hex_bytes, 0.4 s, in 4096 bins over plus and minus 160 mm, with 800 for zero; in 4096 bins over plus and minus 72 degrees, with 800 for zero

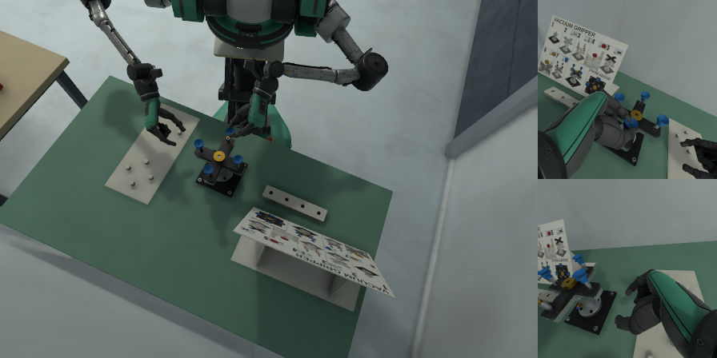R -239 885 503, 70 65 -29, -39 1 -92, 27, tips 15 17 125, 15 76 126, 7 43 74, -10 40 66, -21 39 59. L -54 810 485, -75 62 -24, -31 -1 95, 3, tips 15 -35 124, 16 -60 125, 7 -45 63, -10 -43 56, -22 -42 51. Base. Camera 1004, 7 92 37, 100 -8 0

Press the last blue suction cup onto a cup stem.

800800800800800800B6080080080080080080080080080080080080080080080080480781A80883780BFFF800800800800800800800800800800800800800800800800800800
